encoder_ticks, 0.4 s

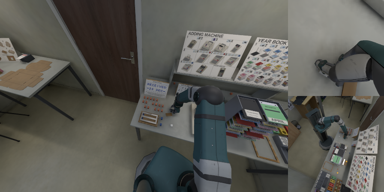R joints -30 58 94 28 108, 505 291 10, -13 59 -80, 17 -78 -60, 0, tips 54 48 116, 21 47 121, 5 37 105. Torso joints 707. Base. Camera -2 218 850, 46 36 -81, 62 -79 0
1705,2705,3120,2367,3275,0,54,48,116,21,47,121,5,37,105,707,0,0,2048

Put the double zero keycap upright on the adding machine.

1728,2640,3198,2337,3233,0,53,50,115,21,49,122,5,38,105,707,0,0,2048
